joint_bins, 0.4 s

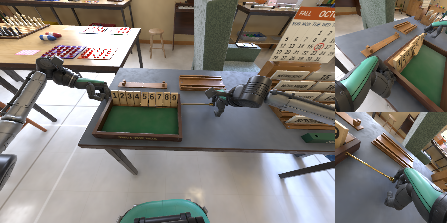R joints 78 74 -69 128 45 -72 67, 525 -250 7, 0 0 -100, 99 -14 0, 15, tips 17 27 107, 17 70 109, 6 44 74, -10 40 66, -21 39 59. L joints 64 36 -24 66 92 -94 -10, 586 213 19, -54 -46 -71, -75 64 16, 0, tips 21 -43 80, 19 -39 121, 6 -43 74, -10 -40 66, -22 -39 60. Torso joints 114. Base. Head -5 33. Camera 222 -8 385, 63 -7 -78, -8 -100 3

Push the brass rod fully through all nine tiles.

129 102 127 125 119 109 139 29 128 128 128 129 127 127 128 128 128 128 128 128 128 128 128 128 128 128 128 128 128 128 0 128 128 128 128 128 128 128 128 128 128 128 128 128 128 128 128 128 128 128 128 128
